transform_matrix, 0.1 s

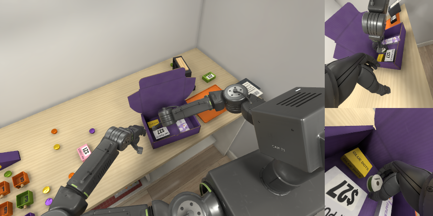R 554 63 23, 0 -26 -97, 100 -1 1, 51, tips 13 9 105, 18 72 106, 3 73 106, -11 67 102, -23 69 92. L 430 242 132, 0 0 -100, -71 71 0, 60, tips 12 -3 105, 17 -75 105, 3 -75 105, -10 -76 102, -23 -77 91. Base. Camera 25 287 865, 57 -22 -79, -38 -92 -2
right matrix: 0.010 1.000 0.002 0.554 0.967 -0.009 -0.256 0.063 -0.256 0.005 -0.967 0.023; gripper: 0.051; thumb: 0.013 0.009 0.105; index: 0.018 0.072 0.106; middle: 0.003 0.073 0.106; ring: -0.011 0.067 0.102; little: -0.023 0.069 0.092
left matrix: -0.707 -0.707 0.001 0.430 -0.707 0.707 0.001 0.242 -0.002 0.000 -1.000 0.132; gripper: 0.060; thumb: 0.012 -0.003 0.105; index: 0.017 -0.075 0.105; middle: 0.003 -0.075 0.105; ring: -0.010 -0.076 0.102; little: -0.023 -0.077 0.091
base: 0.000 0.000 0.000

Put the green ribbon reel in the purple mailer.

right matrix: 0.015 1.000 0.000 0.554 0.966 -0.014 -0.256 0.063 -0.256 0.004 -0.967 0.023; gripper: 0.058; thumb: 0.013 0.004 0.105; index: 0.018 0.075 0.106; middle: 0.004 0.074 0.106; ring: -0.011 0.075 0.102; little: -0.023 0.076 0.091
left matrix: -0.707 -0.707 0.001 0.430 -0.707 0.707 0.002 0.242 -0.002 0.001 -1.000 0.132; thumb: 0.012 -0.002 0.105; little: -0.023 -0.076 0.091
